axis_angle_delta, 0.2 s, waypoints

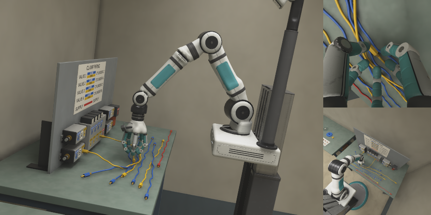R 522 118 53, -1 6 -100, 16 -99 -6, 40, tips 0 -35 147, 23 -8 147, 14 19 147, -14 20 146, -23 -7 147. Base. Camera 285 1620 565, 9 -98 -19, -98 -12 15

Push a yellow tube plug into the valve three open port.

position: -0.3 -1.3 -1.2; rotation: 0.97 0.19 0.17 8.7; gripper: 4.0; thumb: 0.0 -0.1 0.0; index: 0.0 0.0 0.0; middle: 0.0 0.0 0.0; ring: -0.1 0.0 0.1; little: 0.0 0.0 0.0
base: 0.0 0.0 0.0
